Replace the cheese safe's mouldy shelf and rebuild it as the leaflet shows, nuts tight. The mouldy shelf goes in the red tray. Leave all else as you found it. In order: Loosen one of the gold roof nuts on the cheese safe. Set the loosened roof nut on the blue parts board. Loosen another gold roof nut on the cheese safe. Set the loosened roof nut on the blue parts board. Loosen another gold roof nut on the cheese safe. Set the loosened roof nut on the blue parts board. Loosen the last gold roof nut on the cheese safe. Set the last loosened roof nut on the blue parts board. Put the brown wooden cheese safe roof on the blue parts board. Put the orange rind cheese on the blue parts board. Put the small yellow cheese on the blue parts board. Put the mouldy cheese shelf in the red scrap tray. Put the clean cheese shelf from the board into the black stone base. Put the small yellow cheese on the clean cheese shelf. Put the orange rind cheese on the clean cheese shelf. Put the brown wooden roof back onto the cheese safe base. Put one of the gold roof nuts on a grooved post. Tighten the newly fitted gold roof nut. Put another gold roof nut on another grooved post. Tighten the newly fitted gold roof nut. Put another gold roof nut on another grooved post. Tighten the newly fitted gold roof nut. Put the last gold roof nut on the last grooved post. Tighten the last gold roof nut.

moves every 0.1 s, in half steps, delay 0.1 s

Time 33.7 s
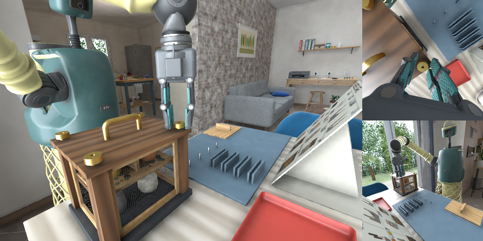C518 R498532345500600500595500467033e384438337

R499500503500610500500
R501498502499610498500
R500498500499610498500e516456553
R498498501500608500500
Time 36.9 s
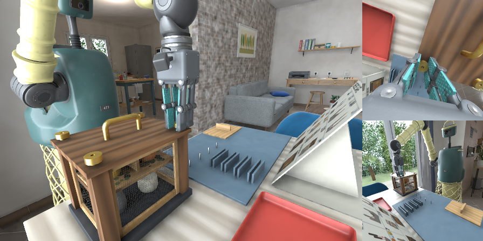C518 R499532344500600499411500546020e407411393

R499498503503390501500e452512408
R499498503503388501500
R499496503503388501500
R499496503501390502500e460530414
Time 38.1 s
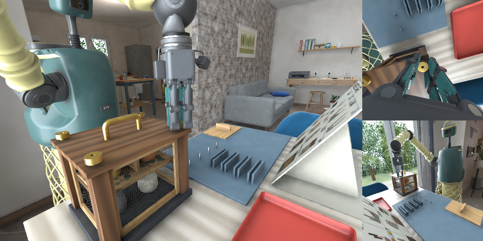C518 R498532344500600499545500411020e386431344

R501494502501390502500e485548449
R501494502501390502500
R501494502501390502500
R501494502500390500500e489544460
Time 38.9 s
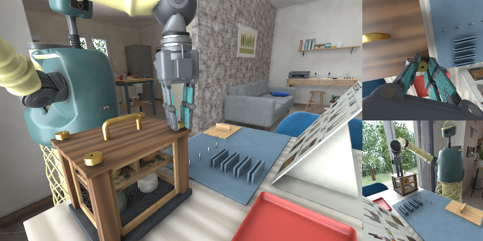C518 R498533344500600500591500541020e382447329

hold
hold
R501494502500502500512
R501494502500506500500
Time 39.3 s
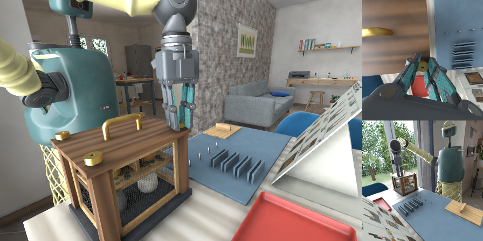C518 R498532344500600500591500542020e382447329

R501494502500514500500
R499500503500528500500e499496503
R499502503500560500500
R498502501500592500500
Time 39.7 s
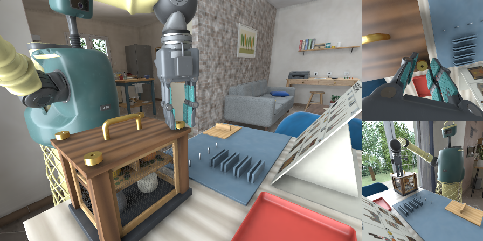C518 R498532344500600500599500517033e383445331

R499498503499606498500e505460534
R499498503499610498500
R500500500502610499500
R500500500502610499500e511458544
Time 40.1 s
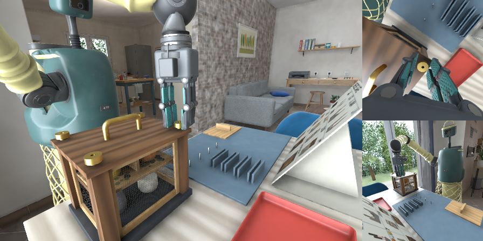C518 R498532344500600500579500439033e384435340

R500498500500610500500
R498500501500610500500e515456551
R501498502499610498500
R501500502500610500500e520456560
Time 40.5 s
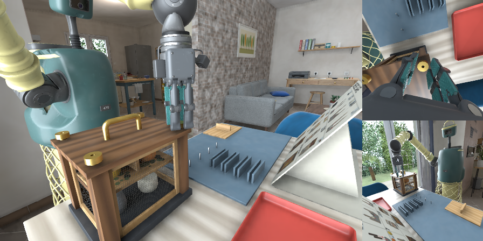C518 R498532344500600500508500400033e388426351

R499498503500610500500
R500500500500608500500
R500500500500608500500e529466571
R500498500500608500500
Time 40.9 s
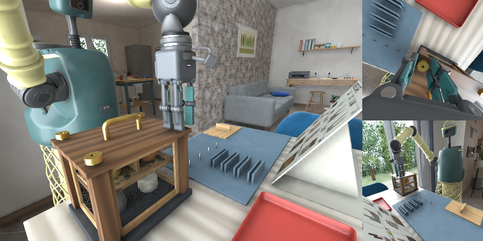C518 R499532344500600500431500427033e394417366

R498500501500608500500e534470575
R499500503498610501500
R501500502498610501500e540480581
R500500500500608500500
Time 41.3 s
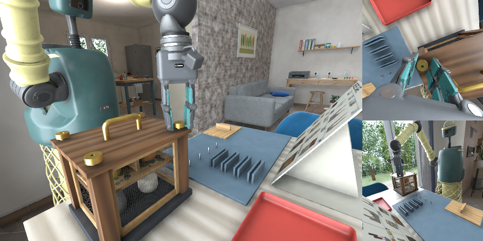C518 R498532345500600500400500492033e400412379

R499500498500610500500
R500500500499610498500
R502498503497608499500e544500581
R498498501500600500500
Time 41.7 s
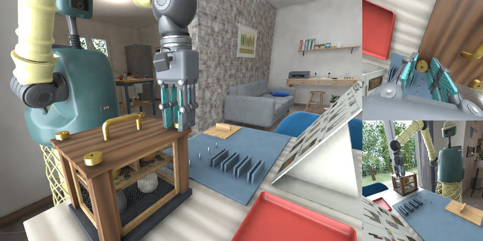C518 R499532345500600500435500576033e412411401

R499500498500562500500
R500500500500522500500
hold
hold
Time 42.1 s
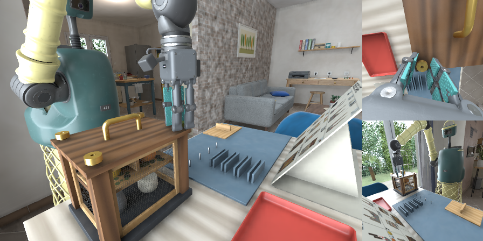C518 R498532344500600500459500591033e415411407

R500500500500496500479
R501500502500492500500
R500500500500486500500
R498500501500474500500
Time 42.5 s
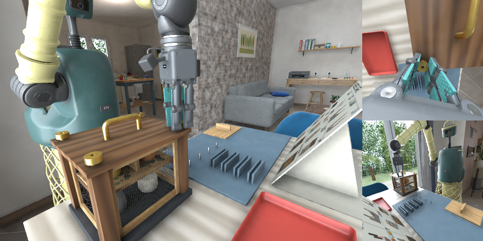C518 R499532344500600500453500588021e414411406

R498500501500440500500
R498500501501406502500
R498498501500392500500e453498418
R498498501500390500500
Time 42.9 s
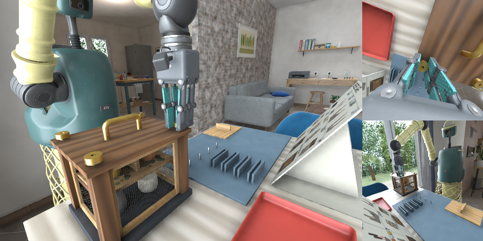C518 R499532344500600500416500555021e410411398

R498498501501390502500e454512411
R499498503501388502500
R499498503503388501500
R499498503503390501500e459528413
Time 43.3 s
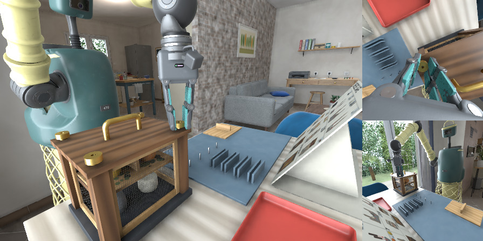C518 R499532344500600499407500465020e398414376

R498498501501390502500
R498496501501390502500e465536419
R499496503501390502500
R499496503501390502500
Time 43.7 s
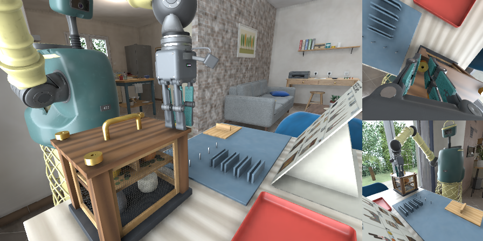C518 R499532344500600500464500407020e391421359

R499496503501390502500e474546430
R499496503501392502500
R500496500501392502500
R500496500500392500500e482548444
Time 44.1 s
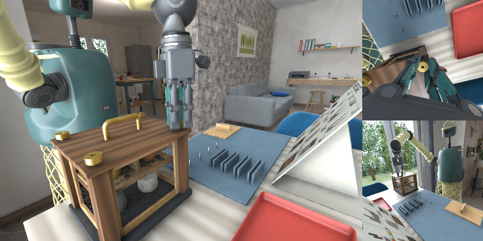C518 R498532344500600500545500410020e386430346

R501496502500390500500
R500494500501390502500
R501494502501390502500e489546456
R501494502500392500500
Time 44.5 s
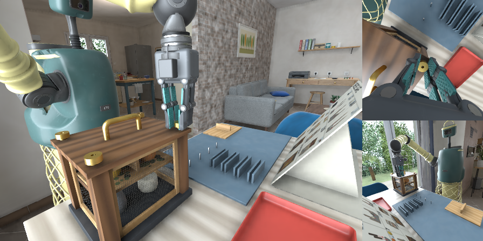C518 R498532344500600500596500474020e383441335

R500494500500390500500
R501494502500398500500e494538469
R501494502500438500500
R500494500500478500500
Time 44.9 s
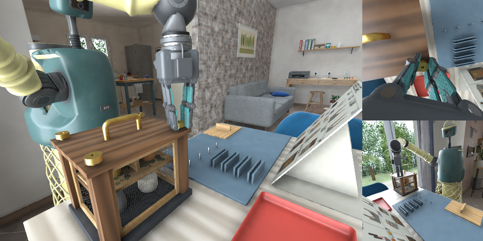C518 R498532344500600500591500541020e382448329

hold
hold
R501494502500504500512
R501494502500510500500
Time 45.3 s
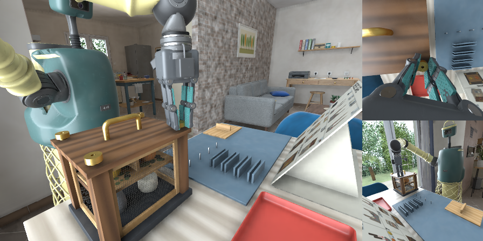C518 R498532344500600500591500542025e382448329

R499498503500536500500
R498502501500568500500e503478517
R500500500500590500500
R501500502502604499500
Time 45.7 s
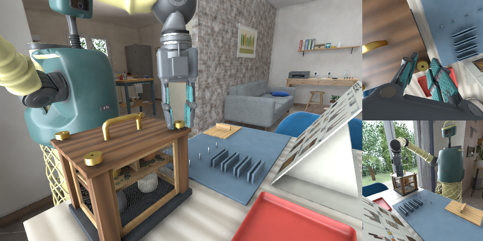C518 R498532344500600500600500497033e382443333

R499498503500608500500e506460535
R499500503500610500500
R500500500500610500500
R500498500500608500500e513456548
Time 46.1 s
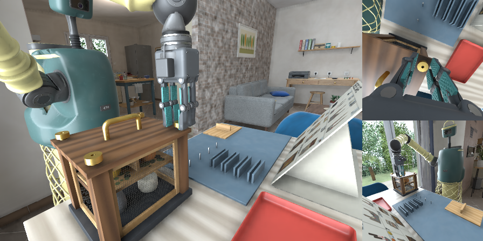C518 R498532344500600500565500424033e385434342

R501498502499610498500
R501500502499610498500e517456555
R498500501500608500500
R498500501500608500500
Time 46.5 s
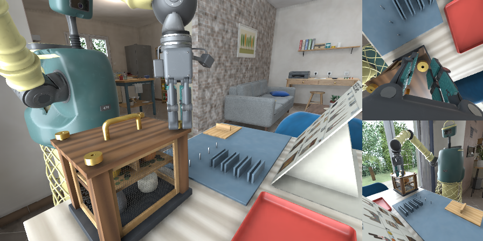C518 R498532344500600500498500400033e387426350

R500498500500610500500e524460567
R501498502500610500500
R500500500500608500500
R498500501500608500500e534470575
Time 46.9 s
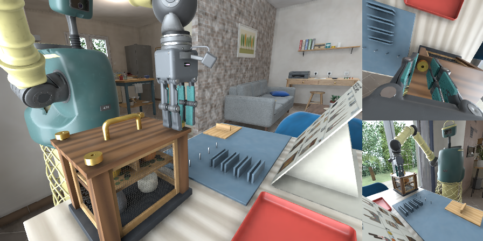C518 R498532344500600500418500443033e395416369

R499500503499610498500
R500500500499602498500e536480574
R501498502500564500500
hold
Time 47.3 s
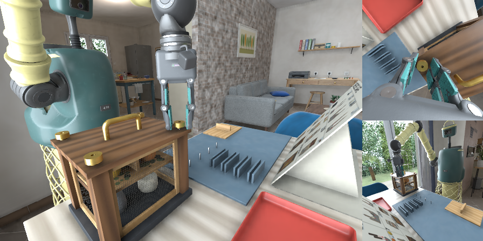C518 R498532344500600500400500506033e401412382

R499500498
hold
R501500502498500501479
R501500502498498501500
